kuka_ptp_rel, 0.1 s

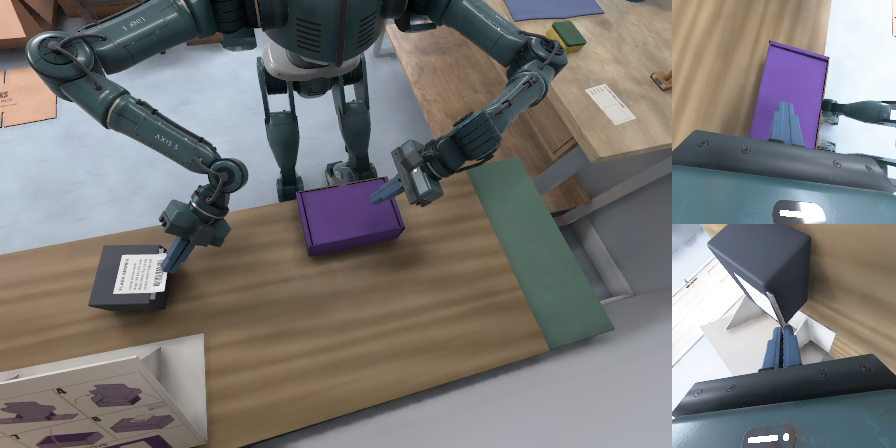R joints 100 59 -117 112 28 -93 51, 525 -421 867, 54 -70 -46, 13 61 -78, 2. L joints 89 30 -81 89 110 -67 -34, 496 -3 920, -1 -61 -79, -100 1 1, 0. Torso joints 264. Base. Camera 741 -196 1463, -35 16 -92, 25 97 8

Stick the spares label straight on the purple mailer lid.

R: PTP_REL {A1 0.24, A2 0.15, A3 0.15, A4 0.14, A5 0.14, A6 -0.11, A7 -0.30}
R: GRIP(0.0)
